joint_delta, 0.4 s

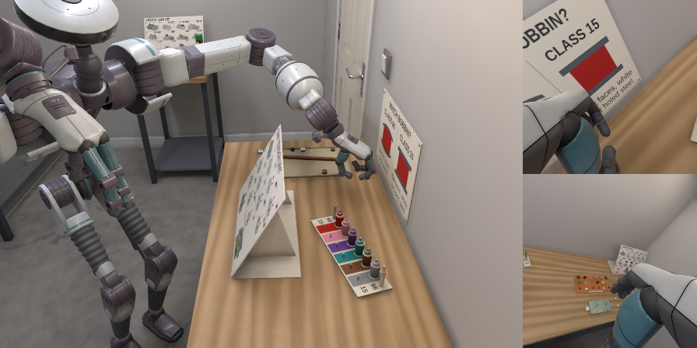R joints 113 60 -44 119 -104 105 -131, 637 -291 1269, 0 1 -100, 100 0 0, 119, tips 21 -14 152, 30 130 154, 6 130 155. L joints 123 81 -111 108 46 -52 69, 701 545 871, 6 2 -100, -92 -38 -6, 8, tips 24 -38 133, 26 -78 136, 9 -54 93. Torso joints 417. Base. Camera 1231 -547 1643, -56 64 -53, 77 64 -4

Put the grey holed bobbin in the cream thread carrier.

R500500500500500501500500i500500500m500500500 L482603518517516531434501t500499500i499500500m500500500 B500500500
